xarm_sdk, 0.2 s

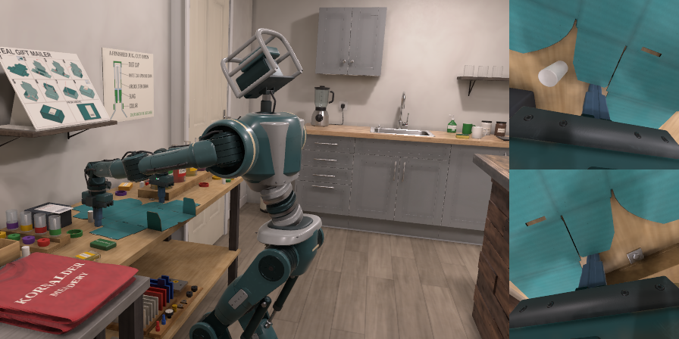R 627 -195 12, 0 -2 -100, 100 -7 0, 0. L 624 189 12, 0 1 -100, -100 -9 0, 0. Base. Camera -606 1353 574, 43 -88 -20, -89 -45 4
right.set_servo_cartesian([626.8, -195.5, 12.2, 179.8, 1.0, 85.8])
right.set_gripper_position(0)
left.set_servo_cartesian([624.4, 188.5, 12.1, 179.9, 0.6, -85.0])
left.set_gripper_position(0)
base.move(0.0, 0.0, 0.0)

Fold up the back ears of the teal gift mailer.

right.set_servo_cartesian([627.5, -183.0, 10.7, 179.8, 0.2, 86.1])
left.set_servo_cartesian([625.0, 176.2, 10.6, 179.9, -0.2, -85.3])
base.move(0.1, 0.1, 0.0)
